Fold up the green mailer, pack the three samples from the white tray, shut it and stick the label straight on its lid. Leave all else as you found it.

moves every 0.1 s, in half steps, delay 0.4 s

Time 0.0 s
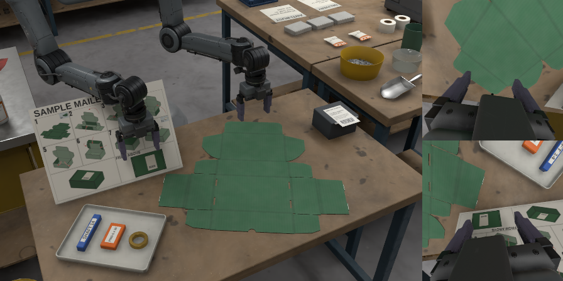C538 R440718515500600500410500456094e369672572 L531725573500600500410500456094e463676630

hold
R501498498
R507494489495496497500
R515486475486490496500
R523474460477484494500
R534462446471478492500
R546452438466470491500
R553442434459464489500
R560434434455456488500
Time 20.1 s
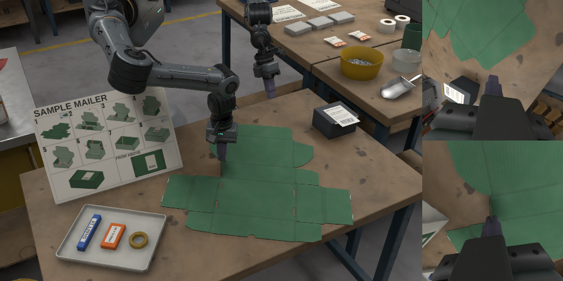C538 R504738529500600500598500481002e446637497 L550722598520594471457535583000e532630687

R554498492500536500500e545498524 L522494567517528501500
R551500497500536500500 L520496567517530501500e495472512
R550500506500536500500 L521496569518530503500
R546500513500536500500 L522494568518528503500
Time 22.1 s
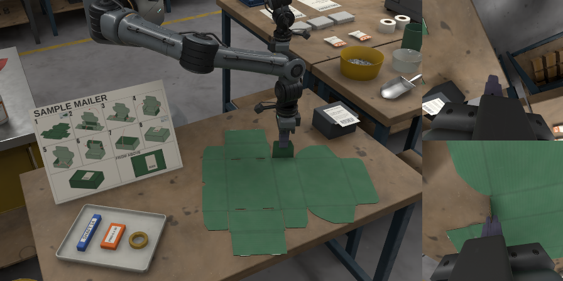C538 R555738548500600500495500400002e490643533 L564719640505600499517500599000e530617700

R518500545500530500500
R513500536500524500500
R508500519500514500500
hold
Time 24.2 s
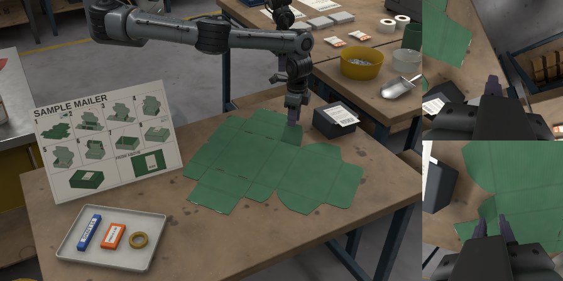C538 R565727562501600500457500410030e495636544 L564719640505600499516500599000e530616700

R495500412499480496500 L557524489
R496500424499482496500 L543520491
R497500455499490498500 L525510494
R500500487
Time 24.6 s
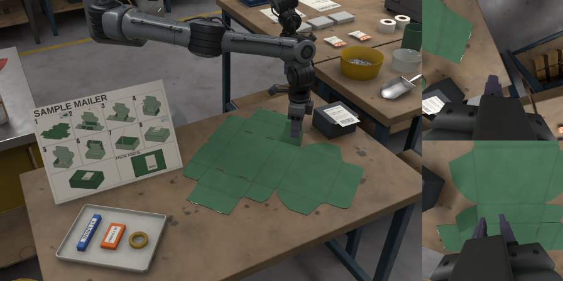C538 R564726542503600499473500404028e491635535 L573723638505600499516500599000e531622692

hold
hold
L500500500 B500500499
B500499490
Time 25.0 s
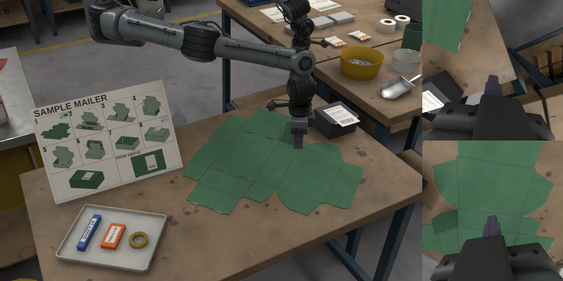C538 R563726529505600500483500401000e488635531 L581726636505600499517500599000e531625686

B501499474
B502498458
B503497445
B503497438
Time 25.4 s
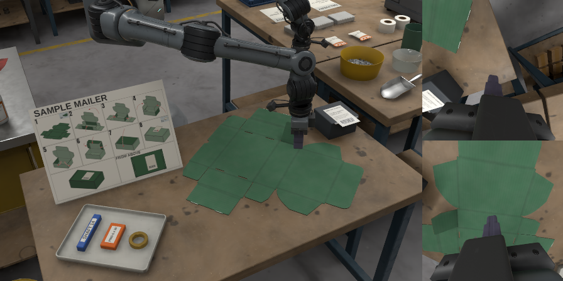C538 R562726528505600499482500402000e487635530 L581726636505600499517500599000e532625685

B503497438
B503497443
B503498454
B502499469
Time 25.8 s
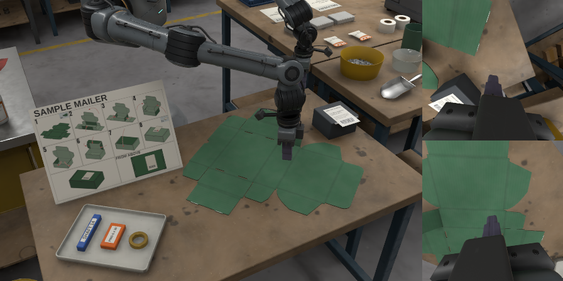C538 R546726508505600498469500405000e470635520 L580726612505600498531500595000e538625666

B500499487
hold
hold
hold
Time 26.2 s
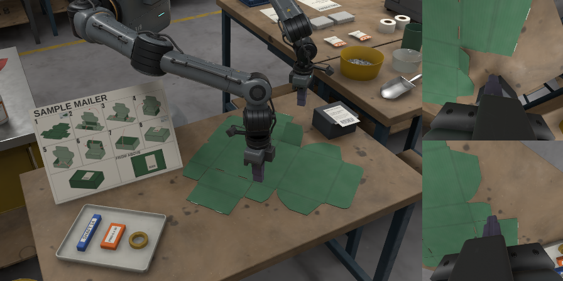C538 R524726488505600498454500411000e453635513 L574726585504600498546500589000e542625647

hold
hold
hold
hold
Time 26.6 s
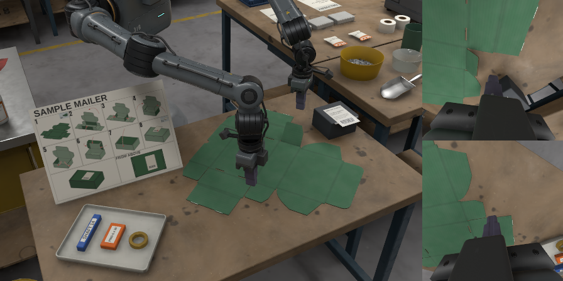C538 R523726488505600498453500412000e453635513 L574726584504600498546500589000e542625647

hold
R499528504 L499524502
R498556509 L499550504
R496570514 L496564507
R499568511 L497562505500502500500e501552498
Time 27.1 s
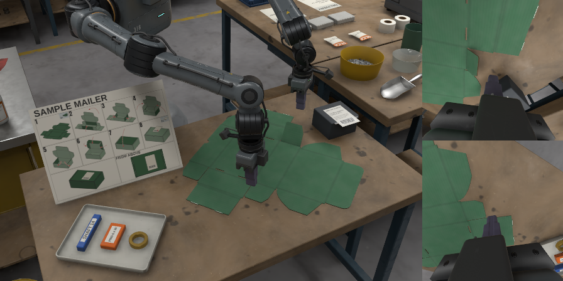C538 R523726488505600498453500412000e453635513 L574726584504600498546500589000e542625647

R500562508 L499560504
R500554508 L499554504
R500544508 L497532503
R502536508 L497510497
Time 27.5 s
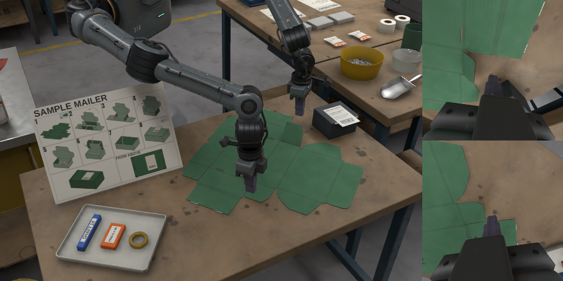C538 R522738490505600498453500412000e454643515 L573737585504600498547500588000e542634646

R507520508 L492496479
R507506510 L483488463
L477478459
R502502508500500500500 L478470463
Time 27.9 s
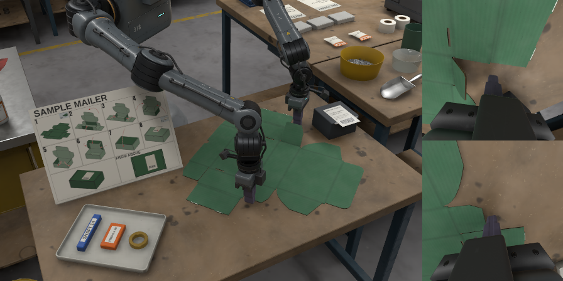C538 R522750492505600498453500412000e456650518 L573746586504600498547500588000e541640645

L483470465
L480474460498500501500
L474480454494500502500
L471490446491500505500
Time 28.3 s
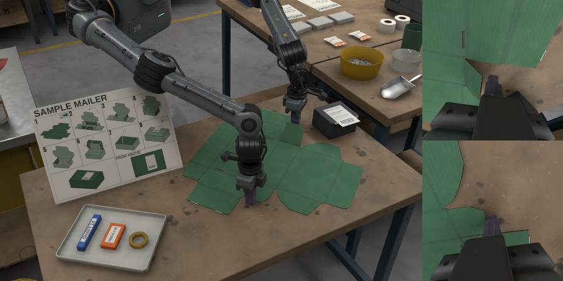C538 R523751492505600497453500412000e457650518 L569743578504600498547500588000e538638640

L469508445489500505500
L469524446491500505500
L474542454493500504500
L480552462494500502500
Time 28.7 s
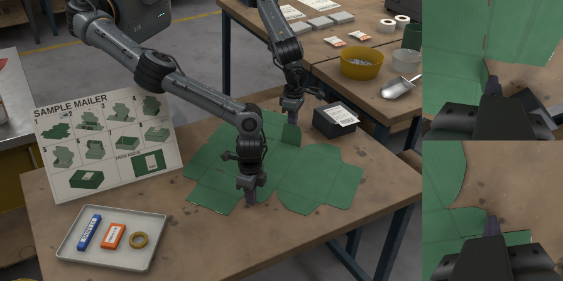C538 R523751493504600497453500412000e457650518 L564737568503600495547503588000e535638634

L488548481500500500500
L495536491503500497500
R504502507 L499520496
R505502511
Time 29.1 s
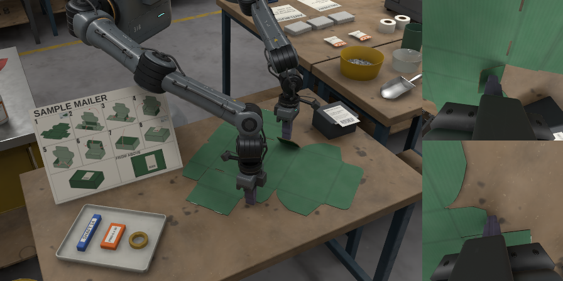C538 R523751493504600497453500412000e457650518 L557744557499599489547510588000e528646627

R506502513
R506500513
R506488513
R506474515
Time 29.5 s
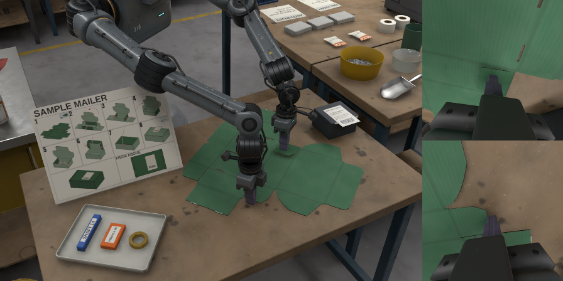C538 R523751493504600497452499412000e457650519 L556749555500600490547509588000e524649623

R510466518 L498512499
R510466518
R511464524
R515462531
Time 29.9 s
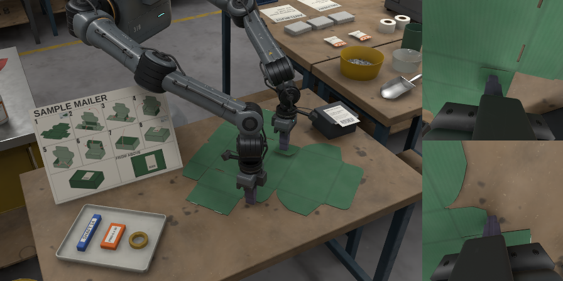C538 R523749493504600496452498412000e457649518 L557749555500600490547509588000e524649623

R520464538506498498500e504476501
R522470546507498496500e506478500
R526480553507498496500e510484505
R527488555508500498500e512498513
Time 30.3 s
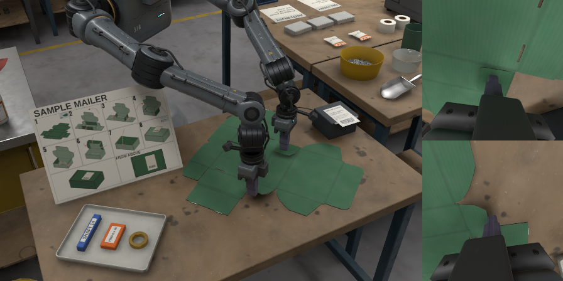C538 R525741496504600496452499412000e456644516 L557749555500600490547508588000e524649623

R528498558508500498500e515506516
R528512560506500498500 L498508501
R528530560505500496500 L502480508498500501500
R526546551507500496500 L505446517
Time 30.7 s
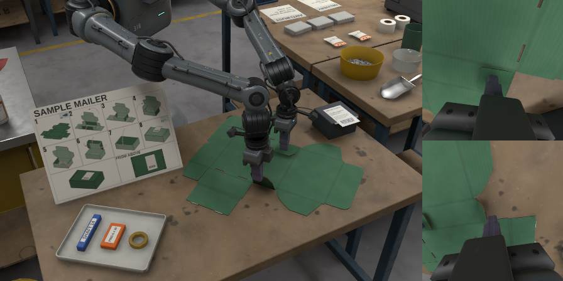C538 R529735504506600500453503412000e457640517 L557749555500599490547509588000e523649623

R520554538507500496500 L515424535
R514554527505500496500 L518426553501500498500e552430568
R508534512 L501444573504500499500e552436576
R501512504 L477464584506500498500
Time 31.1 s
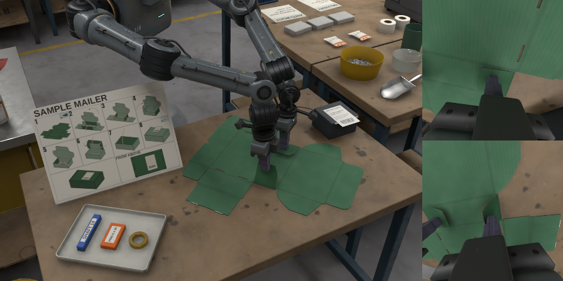C538 R537739518509600505453508412000e463645523 L557746556500599489547509588000e529645627

L460486583506500498500
R498498499 L448504578506500500500
R492470488 L440518578507500502500
R486442475497500503500 L439526575
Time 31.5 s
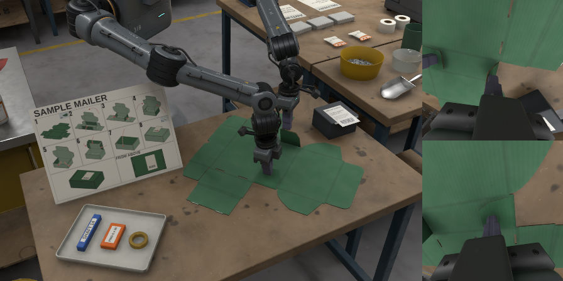C538 R540748523511599508453512413000e464650527 L558731569501600491547507588000e541631644

R473430458495500504500 L437528569503500503500
R459436454495500504500 L438526571505500503500e510506539
R436452461495500504500 L438526571505500503500
R417468475495500504500e427468436 L438526571505500503500
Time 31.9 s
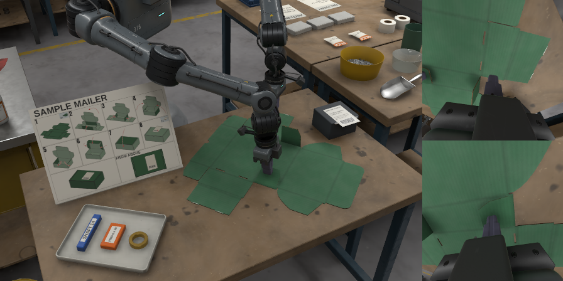C538 R538744521510599508453512413000e462646523 L546733587502600495547503588000e546631658

R409490488497500503500e425480439 L441526568
R406508499499500504500e423494452 L449522559504500501500
R406518507499500504500 L471514536
R409524508499500504500
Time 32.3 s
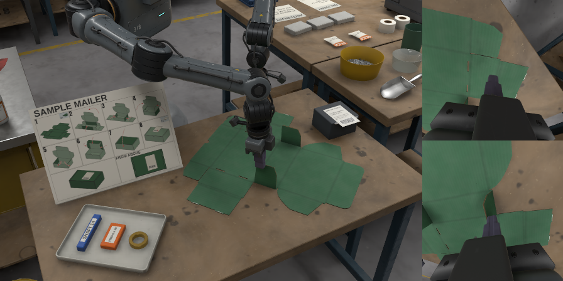C538 R527731513508600503452507412000e450638510 L533739603501600498547502588000e549633667

R409526508499500504500
R409526510499500504500
R407526511499500504500
R407528511499500504500e439504483 L500500500
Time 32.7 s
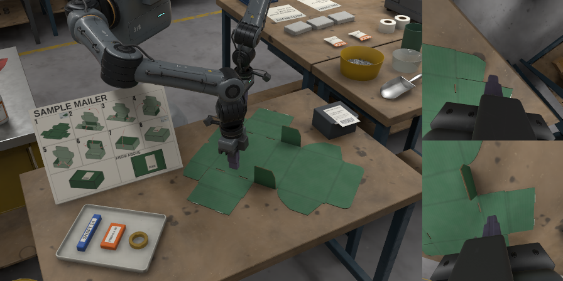C538 R506733513505600501452504412000e433638501 L524742613500600500547500588000e549635670

R413526509499498504500
R427520507499500504500
R456512505 L500500500
hold
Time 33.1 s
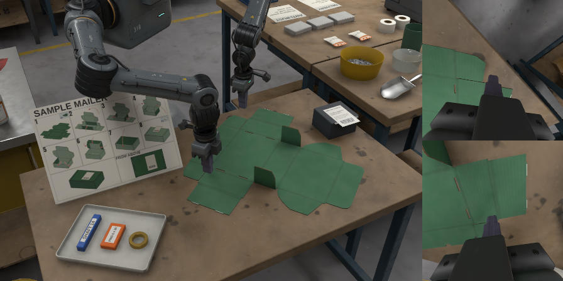C538 R485739515502600500452501412000e418640496 L524742613500600500547500588000e549635670

hold
R502500499
R500504500 L499504498
R501522504 L499520496
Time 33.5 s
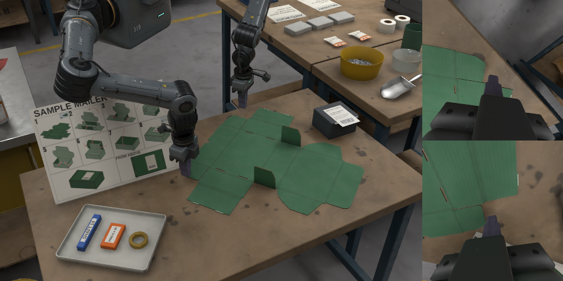C538 R472742517500600500452500412000e410641495 L524742613500600500547500588000e549635670

R504538507500498500500 L501538496
R504540507 L499540496
R506532507 L496534495
R505518509 L495520491
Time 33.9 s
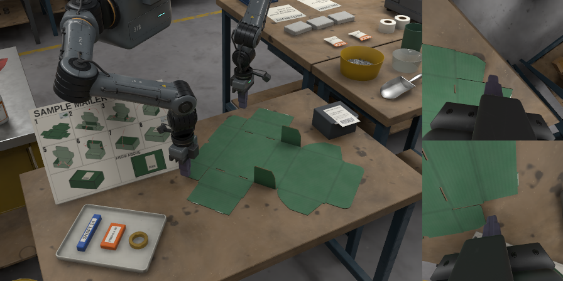C538 R473743517500600500452500412000e411642495 L524743612500600500547500588000e549636669

R506506513 L495506489
R508500514
R508500512 L498500499
R505500509
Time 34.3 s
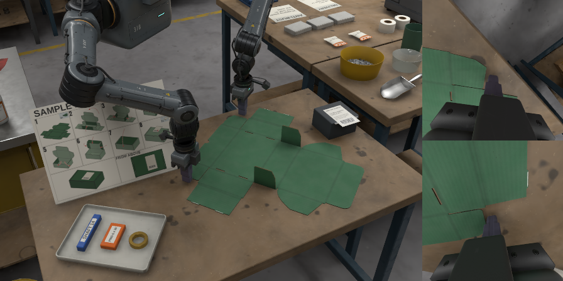C538 R474751519500600500453500412000e414646496 L524751611500600500547500588000e549641667

R505498509502500499500
R505486509
R507472508e504482499
R508464512
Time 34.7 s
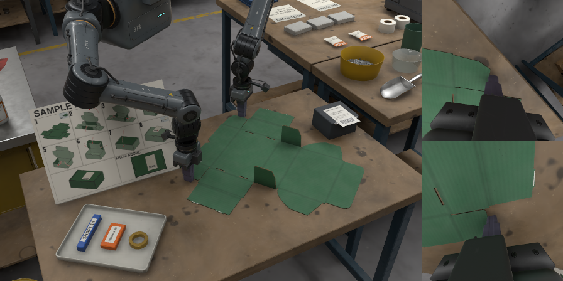C538 R475751520500600499453499412000e416646496 L523751610500600500547500588000e548641666

R509462516
R511462524
R516460533504498499500
R520464540506498498500
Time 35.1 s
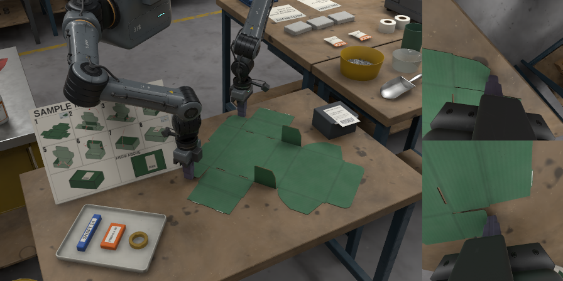C538 R475747521499600499453499412000e416643496 L523751610501600501547499588000e548641666

R524470547507500496500
R530484560509500495500
R536498571509500495500e539506511
R535514569507500496500e546510515
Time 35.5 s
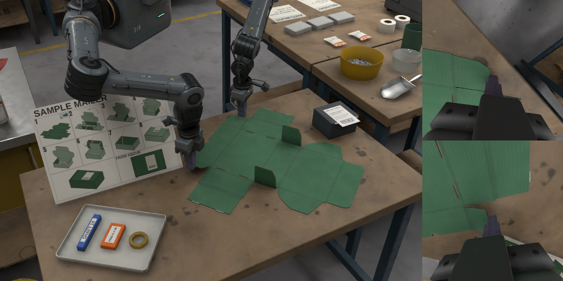C538 R477738525499600500453500412000e418640496 L523751610501600501547499588000e548641666

R533530561507500496500
R526548553507500496500
R519558542507500496500
R510556520502500499500
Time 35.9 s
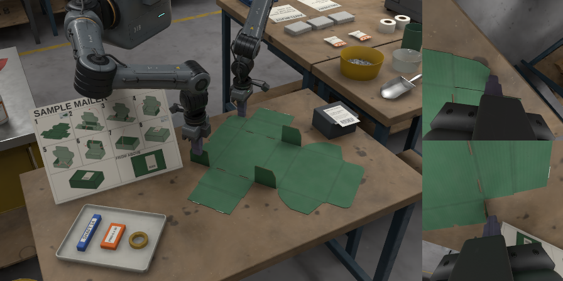C538 R485735539502600505453506412000e427641499 L523751610500600500547499588000e548641666

R501544504496498501500 L499500498
R499522498 L498500494
R498514499 L495502491
hold
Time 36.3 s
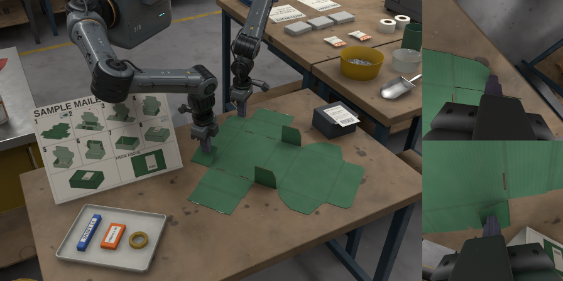C538 R490746549505599510453511412000e433649502 L523751610500600500547500588000e548641666

L495498491
L495486491
L494474487
L492468486
